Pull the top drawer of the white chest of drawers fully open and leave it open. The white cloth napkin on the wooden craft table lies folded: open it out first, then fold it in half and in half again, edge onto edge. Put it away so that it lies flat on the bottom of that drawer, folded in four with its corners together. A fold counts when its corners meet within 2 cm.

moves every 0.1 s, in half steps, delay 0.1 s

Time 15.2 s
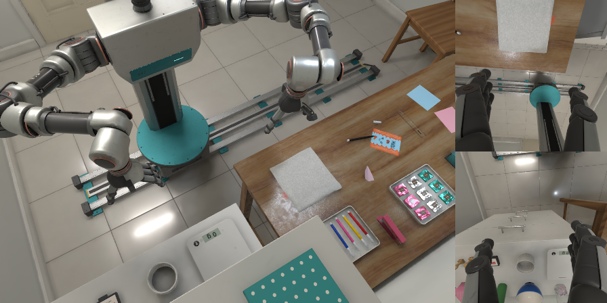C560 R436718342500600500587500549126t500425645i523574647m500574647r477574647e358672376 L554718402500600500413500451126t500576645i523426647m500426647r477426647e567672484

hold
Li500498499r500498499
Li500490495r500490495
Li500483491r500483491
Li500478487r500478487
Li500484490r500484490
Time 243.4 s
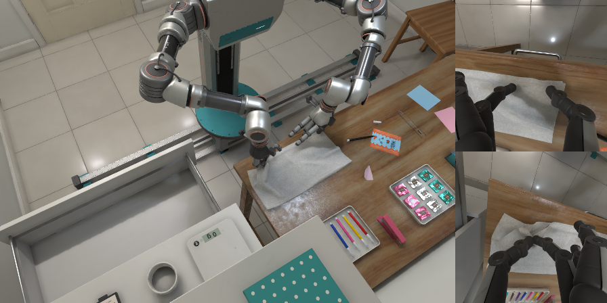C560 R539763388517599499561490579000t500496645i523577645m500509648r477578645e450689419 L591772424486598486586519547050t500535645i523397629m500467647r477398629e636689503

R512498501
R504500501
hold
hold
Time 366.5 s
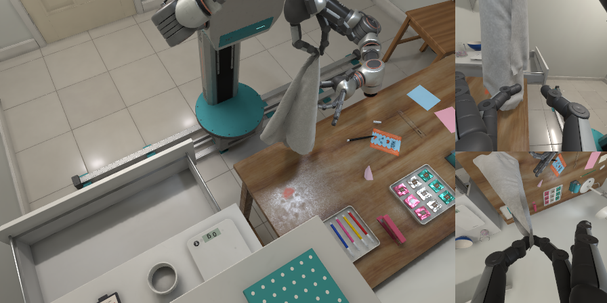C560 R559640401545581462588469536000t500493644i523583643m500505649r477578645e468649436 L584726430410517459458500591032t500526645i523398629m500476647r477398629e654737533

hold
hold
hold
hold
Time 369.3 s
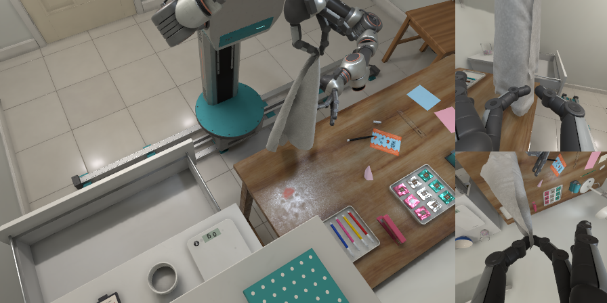C560 R559640401545581462588469536000t500493644i523583643m500505649r477578645e468649436 L577727426427516434433500574010t500516643i523399630m500489644r477399630e656736537

L476502488500472502500r500499499
L476502490500474502500
L473500491500480502500
L485500494500482500500
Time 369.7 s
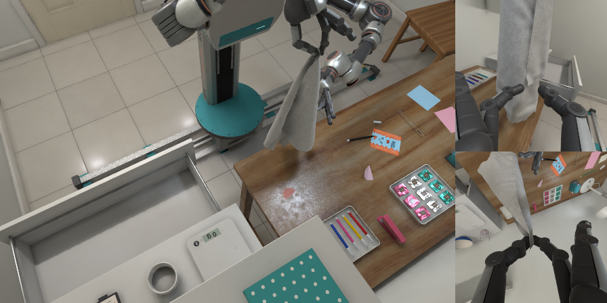C560 R559640401545581462588469536000t500493644i523583643m500505649r477578645e468649436 L572728423441514421420500560023t500521645i523397629m500480646r477398629e659722535

L497500495500484498500
L501502494500488498500r500500501
L501504496
Lr500500501
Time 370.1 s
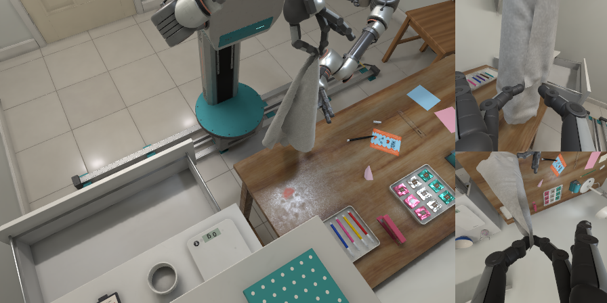C560 R559640401545581462588469536000t500493644i523583643m500505649r477578645e468649436 L571727422449514415414500552023t500521645i523398629m500480646r477397629e657695528

L500502500500498500500
hold
Lr500499499
L500500500
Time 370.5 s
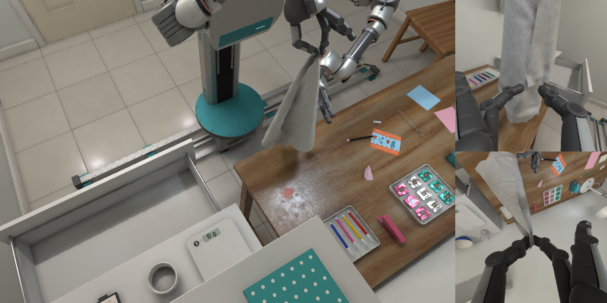C560 R559640401545581462588469536000t500493644i523583643m500505649r477578645e468649436 L571728422450514415414500551023t500521645i523398629m500480646r477399631e657694527

hold
hold
hold
hold
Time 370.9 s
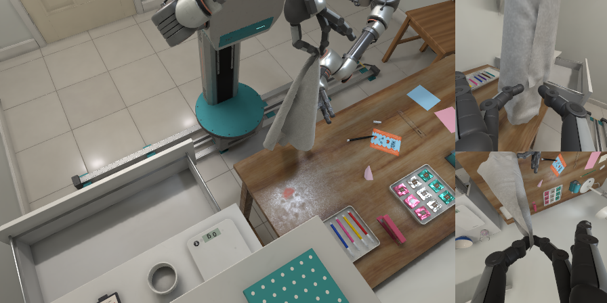C560 R559640401545581462588469536000t500493644i523583643m500505649r477578645e468649436 L571728422450514415414500551023t500521645i523398629m500480646r477399631e657694527

hold
hold
hold
hold
L495504488
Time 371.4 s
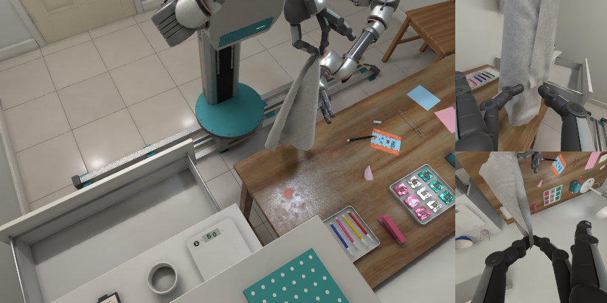C560 R559640401545581462588469536000t500493644i523583643m500505649r477578645e468649436 L571728422450514415414500551023t500521645i523398629m500480646r477399631e657694527

L489508479
L481508477
L478504480
L479502485
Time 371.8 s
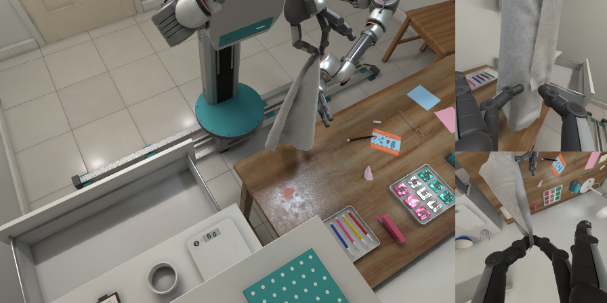C560 R559640401545581462588469536000t500493644i523583643m500505649r477578645e468649436 L569729418450514415414500551023t500521645i523398629m500480646r477399631e655695523

L481500487
L489498493
hold
L500500500
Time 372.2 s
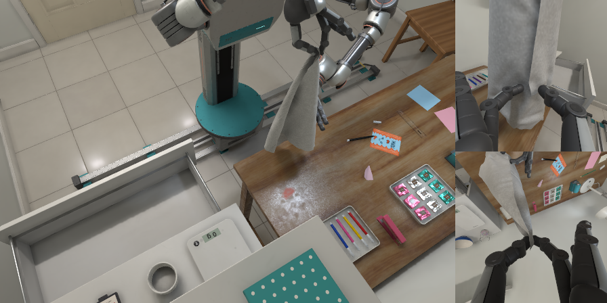C560 R559640401545581462588469536000t500493644i523583643m500505649r477578645e468649436 L565729416450514415414500551023t500521645i523398629m500480646r477399631e652694519

L500500500
hold
hold
hold
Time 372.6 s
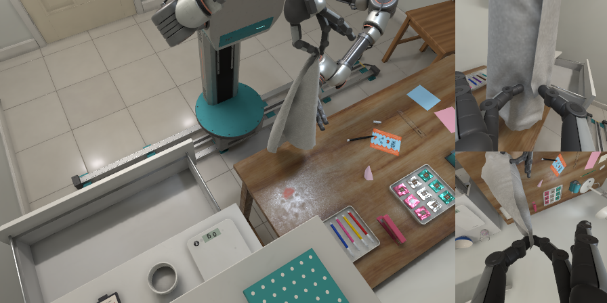C560 R559640401545581462588469536000t500493644i523583643m500505649r477578645e468649436 L565729416450514415414500551023t500521645i523398629m500480646r477399631e651693519

hold
hold
hold
hold
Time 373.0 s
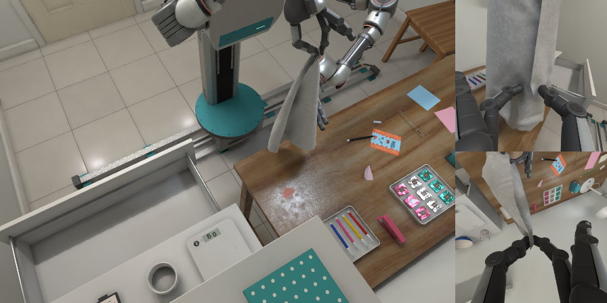C560 R559640401545581462588469536000t500493644i523583643m500505649r477578645e468649436 L565729416450514415414500551023t500521645i523398629m500480646r477399631e652693519

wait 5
L496500501t500497500m500502500
L490500500t500496499m500506499r500499499
L488500499t500485494i500502502m500523491r500501501
L488500499t500499500i500500499m500501500r500499498
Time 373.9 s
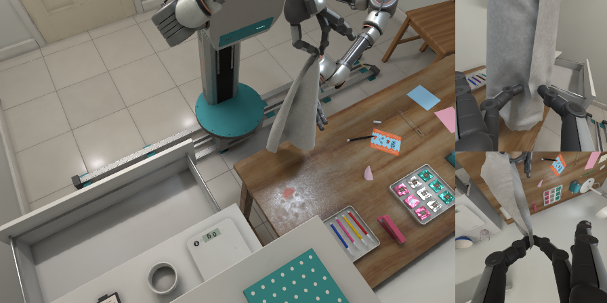C560 R559640401545581462588469536000t500493644i523583643m500505649r477578645e468649436 L564729416450514415414500551020t500519645i523398629m500482646r477399631e651693518

L487500501t500488496i500502501m500516494r500500499
L489500501t500505503i500498498m500490505r500497497
L494500501
Lt500507503i500496496m500489504r500496496
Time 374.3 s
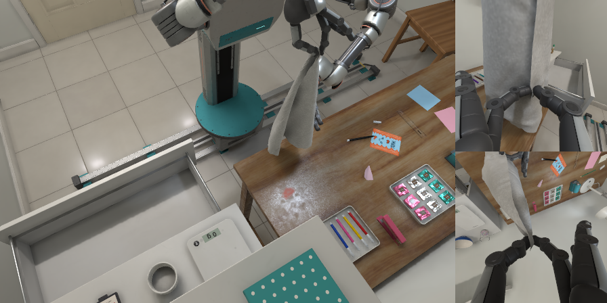C560 R559640401545581462588469536000t500493644i523583643m500505649r477578645e468649436 L561729416450514415414500551000t500512642i523402633m500494643r477402633e649692517

Li500496496r500496496
Lm500498500
Lt500501500i500498498
Lr500496496
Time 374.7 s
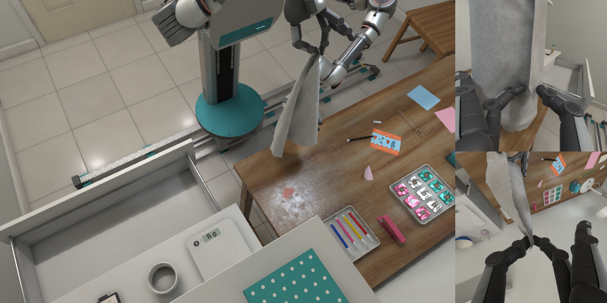C560 R559640401545581462588469536000t500493644i523583643m500505649r477578645e468649436 L561729416450514415414500551017t500518645i523401632m500483647r477401633e649691516

hold
hold
Li500498498
Lr500496496
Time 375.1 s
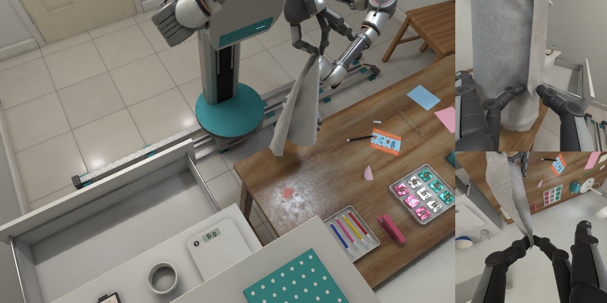C560 R559640401545581462588469536000t500493644i523583643m500505649r477578645e468649436 L561729416450514415414500551017t500518645i523402633m500484646r477401633e649691516

hold
Li500494495
hold
Lr500496496
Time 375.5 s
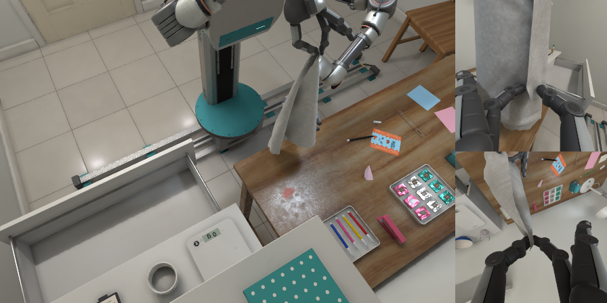C560 R559640401545581462588469536000t500493644i523583643m500505649r477578645e468649436 L561729416450514415414500551017t500518645i523403634m500484646r477402633e649691516

hold
Li500499499
hold
Lr500496496
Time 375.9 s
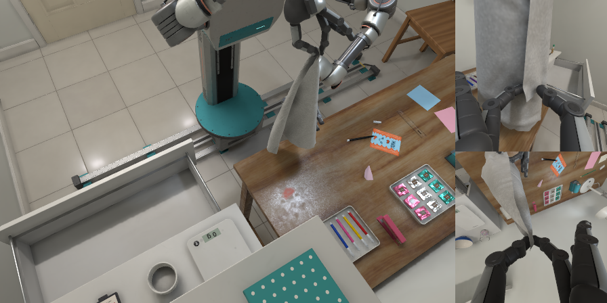C560 R559640401545581462588469536000t500493644i523583643m500505649r477578645e468649436 L561729416450514415414500551017t500518645i523397629m500484646r477402633e649691516

hold
Lr500494494
L499500498t500495500m500505500r500495496
hold
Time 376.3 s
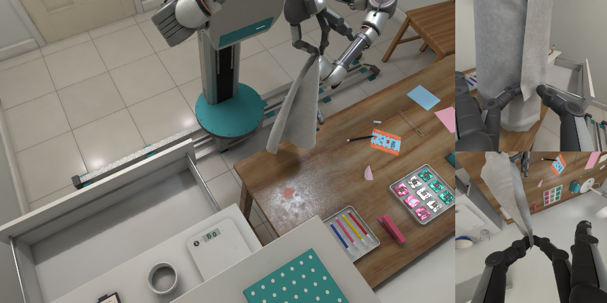C560 R559640401545581462588469536000t500493644i523583643m500505649r477578645e468649436 L561729416450514415414500551017t500518645i523397629m500484646r477402633e649691516

L499500498t500495500
Lt500495500m500505500
Lt500495500m500505500
Lt500495500m500505500
